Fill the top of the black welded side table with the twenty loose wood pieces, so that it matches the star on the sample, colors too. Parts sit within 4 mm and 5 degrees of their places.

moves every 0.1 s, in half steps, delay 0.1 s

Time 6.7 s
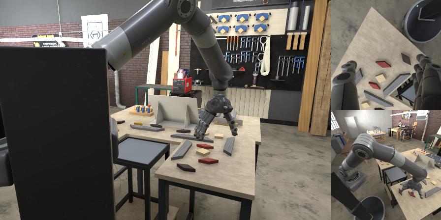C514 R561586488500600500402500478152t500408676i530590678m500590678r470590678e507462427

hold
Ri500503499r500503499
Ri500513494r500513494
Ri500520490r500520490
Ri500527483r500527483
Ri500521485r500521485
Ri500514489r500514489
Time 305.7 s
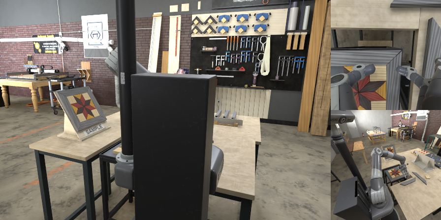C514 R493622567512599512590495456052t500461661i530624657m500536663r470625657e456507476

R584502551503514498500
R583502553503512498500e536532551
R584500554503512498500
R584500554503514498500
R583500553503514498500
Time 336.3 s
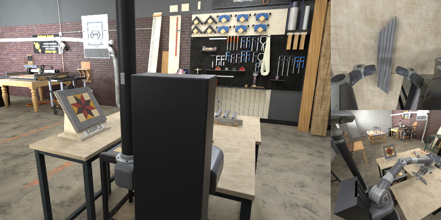C514 R553621595497600493465493406049t500463658i530624657m500535661r470625657e506539515

R539514488
R524508492
R511504494
hold
hold
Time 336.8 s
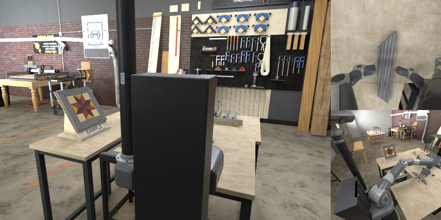C514 R560624593497600493465493406049t500463658i530624657m500535661r470625657e510539515

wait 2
R485504507
R468508511
R458512514
R453516518
R459524516
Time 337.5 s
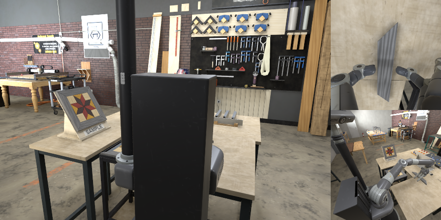C514 R555626595498600493465493406049t500463658i530624657m500535661r470625657e507541515

R470530510
R485526504
R496520501
hold
hold
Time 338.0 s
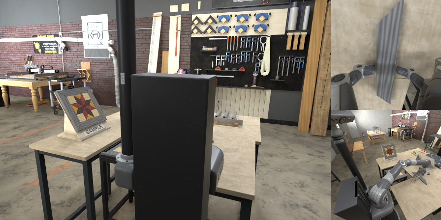C514 R548632597498600493465493406049t500463658i530624657m500535661r470625657e506545515

hold
R500500500
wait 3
Rt500505499m500495499
R500500500500502500500
hold
Rt500498501m500498499
